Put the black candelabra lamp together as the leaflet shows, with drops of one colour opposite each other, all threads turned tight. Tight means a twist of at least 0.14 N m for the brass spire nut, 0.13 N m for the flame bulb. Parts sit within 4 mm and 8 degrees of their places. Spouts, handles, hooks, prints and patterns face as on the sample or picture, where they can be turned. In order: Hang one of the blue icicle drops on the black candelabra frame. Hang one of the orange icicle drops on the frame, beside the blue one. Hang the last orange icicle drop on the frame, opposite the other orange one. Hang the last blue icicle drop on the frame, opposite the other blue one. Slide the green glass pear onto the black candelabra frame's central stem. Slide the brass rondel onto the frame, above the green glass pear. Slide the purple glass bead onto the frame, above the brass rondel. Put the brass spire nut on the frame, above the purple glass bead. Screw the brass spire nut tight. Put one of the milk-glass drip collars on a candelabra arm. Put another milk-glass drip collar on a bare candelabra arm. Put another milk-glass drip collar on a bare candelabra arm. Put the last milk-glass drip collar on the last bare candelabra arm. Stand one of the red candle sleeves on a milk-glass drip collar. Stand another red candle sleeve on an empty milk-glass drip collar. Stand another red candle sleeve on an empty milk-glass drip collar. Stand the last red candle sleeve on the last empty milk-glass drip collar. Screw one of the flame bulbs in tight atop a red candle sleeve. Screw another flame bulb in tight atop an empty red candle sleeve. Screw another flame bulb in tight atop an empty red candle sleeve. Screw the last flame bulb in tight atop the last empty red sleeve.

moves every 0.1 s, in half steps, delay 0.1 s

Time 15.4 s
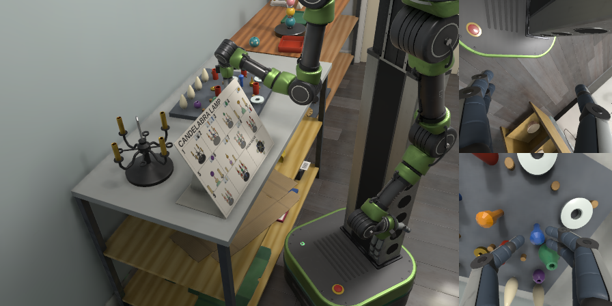C538 R485737655500600500513500401033t500474645i512524647m488524647e559702596 L627808499535592517583461540126t500575645i512426647m488426647e641697507

Rt500504500i500495500m500495500
Rt500504500i500495500m500495500
Rt500504500i500495500m500495500
Rt500504500i500495500m500495500
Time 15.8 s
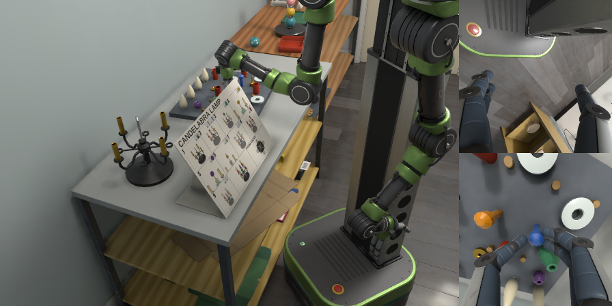C538 R485738655500600500513500401023t500478645i512518647m488518647e560702596 L627808499535592517583461540126t500575645i512426647m488426647e641697507

Rt500499500i500498500m500495500
Rt500502499i500498499m500498499
Rt500506498i500496498m500496498
Rt500510496i500494497m500495497
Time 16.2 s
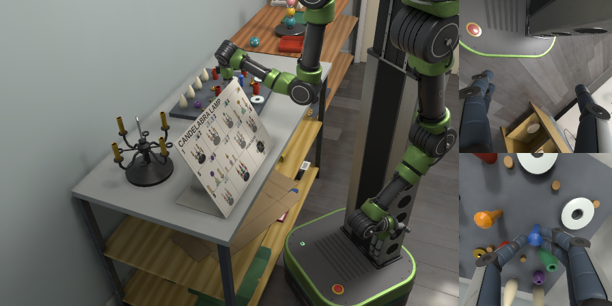C538 R485738655500600500513500401019t500479645i512515647m488514647e560702596 L627808499535592517583461540126t500575645i512426647m488426647e641697507

Rt500510497i500493498m500494498
Ri500493498
Rm500493498
hold
